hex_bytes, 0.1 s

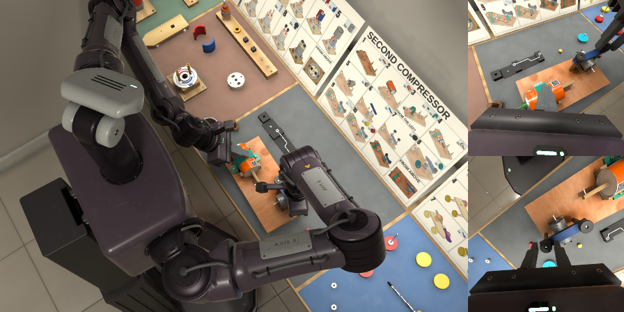R 71 1421 454, 0 100 0, -8 0 100, 32. L -66 1421 607, 65 76 0, 0 0 -100, 0. Base. Camera 1516, -6 92 39, 100 7 0

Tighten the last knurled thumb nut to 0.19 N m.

7F97F9801800800800FFF800800800800800800FFF800800800
